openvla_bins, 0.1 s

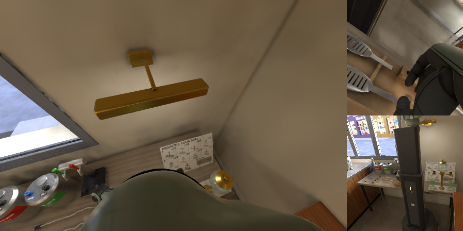R -344 662 738, 1 66 75, 29 72 -63, 11, tips 22 35 129, 24 78 130, 8 52 90, -13 48 80. Base. Head -18 50. Camera 1042, 0 -64 -77

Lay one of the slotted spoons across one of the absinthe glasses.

128 132 133 128 128 128 24 128 128 128 128 128 128 128 128 128 128 128 128 128 128 128 128 128
